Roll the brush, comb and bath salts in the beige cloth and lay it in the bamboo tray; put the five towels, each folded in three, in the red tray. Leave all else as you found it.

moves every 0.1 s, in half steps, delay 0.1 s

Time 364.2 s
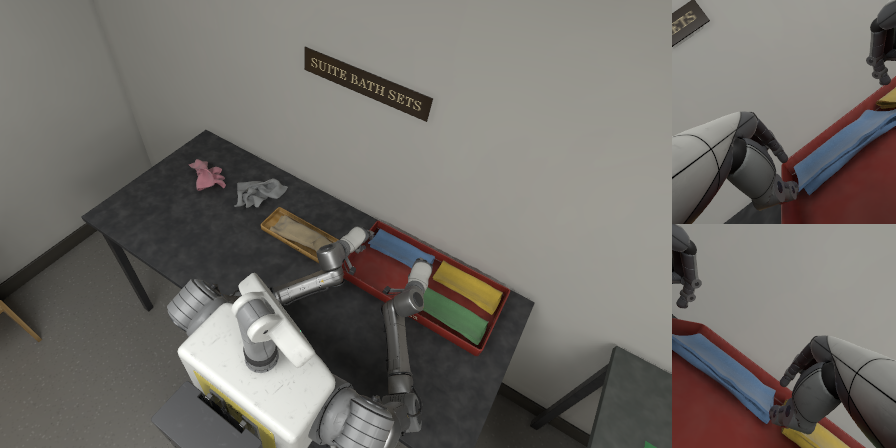C550 R589836478525581553534441573017t515528634i517574636m507547580r489543571e558823346 L542836508539581544447559439017t515472634i517426635m507453580r489456571e435824427

R500488492500498500500t499493500i500507500 L498488493503506503500
R501482487500496500500 L498482490506510506500
R503478486500496500500i500504500 L497480489506512508500
R504474479499496499500 L495476485507514510500
R502470474497494500500 L495470482509518511500
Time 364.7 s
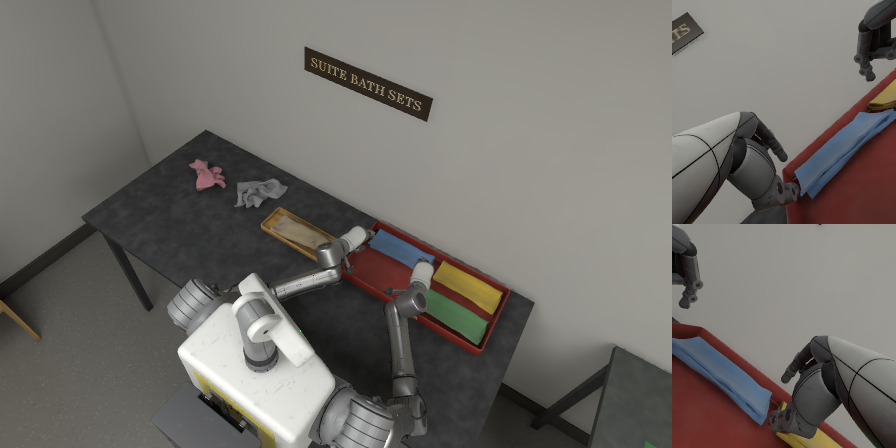C550 R590833475524581554533441574027t514521634i516581636m507547580r489543571e562822344 L542833506538581545440558446019t515474634i517424635m507453580r489456571e431823431

R504464470499492501500 L497466477512524514500
R505460466499490501500 L498464476512526517500
R505460460497490500500 L498464476513528518500
R503462459497490500500 L499466477515530519500
R503468456499490501500 L501472479515530519500
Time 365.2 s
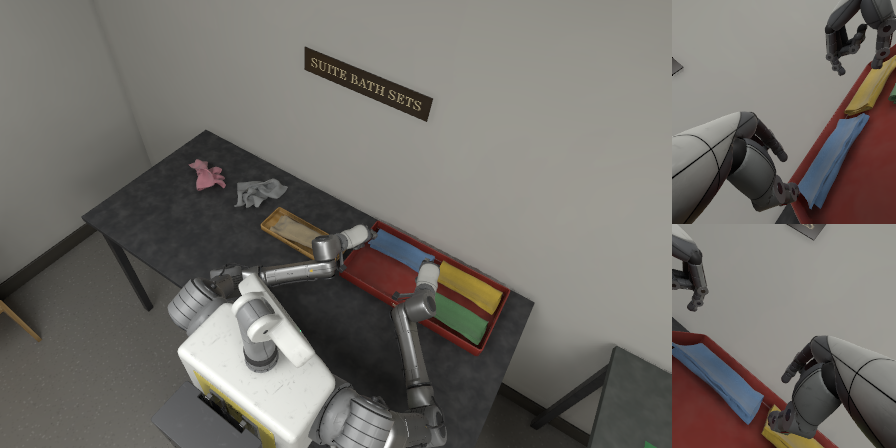C550 R591823466519582554526443578027t514521634i516581636m507547580r489543571e575818334 L542824500536581546420553470019t514474634i517424635m507453580r489456571e420811447

R502472455499488501500e551470458 L501478482515530519500
R500478453497488500500 L504484484513532518500
R500484453496488502500 L507490487513532518500
R502488452496488502500 L510494490513530518500
R500490450499488501500 L511496491515530519500
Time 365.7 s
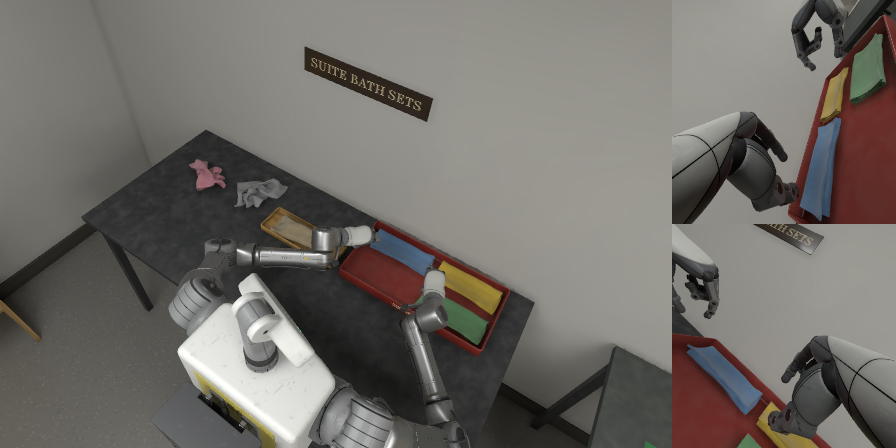C550 R591818455514583553519445581027t514521634i516581636m507547580r489543571e584812324 L543821497535581548409541497019t514474634i517424635m507453580r489456571e416797458

R497492448499488501500 L511498491515530519500
R496494446496486502500 L510500490515530519500
R497492445496486502500 L511500488513530518500
R496494444496488502500 L511500491513530518500
R494494442497488500500 L511504491515530519500
